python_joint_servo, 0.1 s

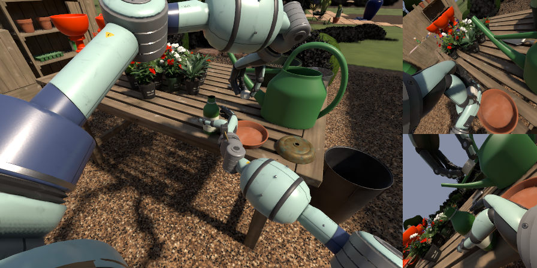R joints 56 -8 -76 67 -33 -38 169, 631 284 842, 35 93 -8, 94 -35 3, 91, tips 15 -6 124, 21 101 126, 4 99 125, -13 99 122. L joints 114 17 -113 68 84 -99 115, 663 184 944, 1 -2 -100, -34 -94 1, 24, tips 16 -26 124, 21 -64 125, 4 -66 125, -12 -62 122. Torso joints 244. Camera 122 42 1202, 68 39 -62, 49 -87 -1
right.servo_j([0.973, -0.143, -1.321, 1.172, -0.568, -0.664, 2.953])
right.gripper.move(0.091)
right.move_thumb(0.015, -0.006, 0.124)
right.move_index(0.021, 0.101, 0.126)
right.move_middle(0.004, 0.099, 0.125)
right.move_ring(-0.013, 0.099, 0.122)
left.servo_j([1.992, 0.288, -1.976, 1.185, 1.459, -1.733, 2.000])
left.gripper.move(0.024)
left.move_thumb(0.016, -0.026, 0.124)
left.move_index(0.021, -0.064, 0.125)
left.move_middle(0.004, -0.066, 0.125)
left.move_ring(-0.012, -0.062, 0.122)
torso.move(0.244)

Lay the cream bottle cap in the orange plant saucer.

right.servo_j([0.961, 0.018, -1.339, 1.448, -0.429, -0.779, 2.817])
right.gripper.move(0.090)
right.move_thumb(0.015, -0.006, 0.125)
right.move_index(0.021, 0.100, 0.126)
right.move_ring(-0.013, 0.100, 0.122)
left.servo_j([1.977, 0.309, -1.981, 1.256, 1.413, -1.652, 1.953])
left.gripper.move(0.009)
left.move_thumb(0.017, -0.040, 0.120)
left.move_index(0.021, -0.055, 0.122)
left.move_middle(0.005, -0.062, 0.123)
